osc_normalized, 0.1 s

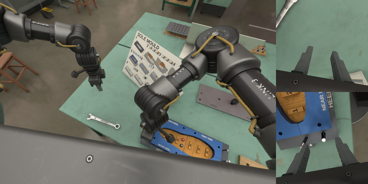R 270 -20 907, 0 0 -100, -95 30 0, 54. L 470 276 948, 0 0 -100, 96 29 0, 38. Base. Head 9 59. Camera 118 11 1516, 52 8 -85, 15 -99 0

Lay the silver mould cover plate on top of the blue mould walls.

[0.059, -0.103, 0.008, 0.000, 0.000, 0.000, -0.08, 0.000, 0.000, 0.000, 0.000, 0.000, 0.000, 0.31, 0.000, 0.000, 0.000, 0.000, 0.000]
